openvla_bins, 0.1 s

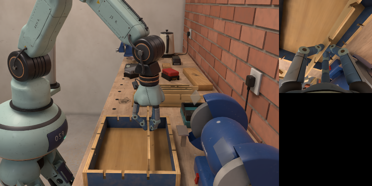R 33 108 777, 3 92 39, 100 -2 -2, 0, tips 0 -12 146, 4 4 145, -6 4 145. Base. Camera 480, 0 -93 -36

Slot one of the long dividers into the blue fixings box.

128 129 128 127 128 128 64 128 128 128 128 128 128 128 128 128 128 128 128
